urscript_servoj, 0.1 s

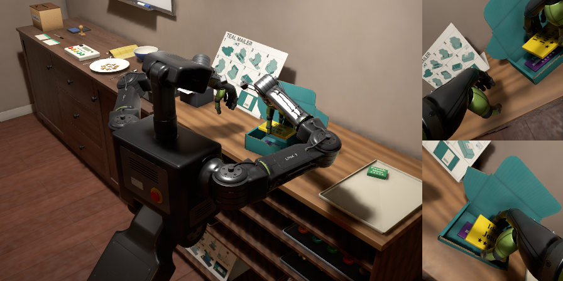R joints 92 20 -72 96 58 -96 67, 532 -21 115, 0 0 -100, 100 4 0, 69, tips 15 3 124, 21 87 125, 4 87 125, -13 87 122, -27 85 109. L joints 94 51 -69 114 72 -89 52, 488 185 135, 0 0 -100, -99 15 0, 47, tips 15 -16 124, 21 -78 125, 4 -78 125, -13 -79 121, -27 -80 109. Torso joints 315. Base. Camera -675 -811 878, 64 59 -50, 67 -74 -1
servoj([1.6012, 0.3407, -1.2561, 1.6718, 1.0106, -1.6714, 1.1673]) # right
rq_move(71) # right
set_thumb([0.015, 0.003, 0.124]) # right
set_index([0.021, 0.087, 0.125]) # right
set_middle([0.004, 0.087, 0.125]) # right
set_ring([-0.013, 0.087, 0.122]) # right
set_little([-0.027, 0.085, 0.109]) # right
servoj([1.6348, 0.8861, -1.2013, 1.9827, 1.2544, -1.5509, 0.9017]) # left
rq_move(131) # left
set_thumb([0.015, -0.016, 0.124]) # left
set_index([0.021, -0.078, 0.125]) # left
set_middle([0.004, -0.078, 0.125]) # left
set_ring([-0.013, -0.079, 0.121]) # left
set_little([-0.027, -0.080, 0.109]) # left
set_torso([0.315])
set_base([0.000, 0.000, 0.0000])

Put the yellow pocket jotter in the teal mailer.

servoj([1.5696, 0.3488, -1.3094, 1.6586, 0.9793, -1.6042, 1.1759]) # right
rq_move(109) # right
set_thumb([0.014, 0.018, 0.124]) # right
set_index([0.021, 0.082, 0.126]) # right
set_middle([0.004, 0.082, 0.125]) # right
set_ring([-0.013, 0.084, 0.122]) # right
set_little([-0.027, 0.086, 0.109]) # right
servoj([1.6405, 0.8832, -1.1990, 1.9775, 1.2594, -1.5556, 0.8990]) # left
set_thumb([0.015, -0.017, 0.124]) # left
set_index([0.021, -0.077, 0.125]) # left
set_middle([0.004, -0.077, 0.125]) # left
set_torso([0.312])
set_base([0.000, 0.000, 0.0001])
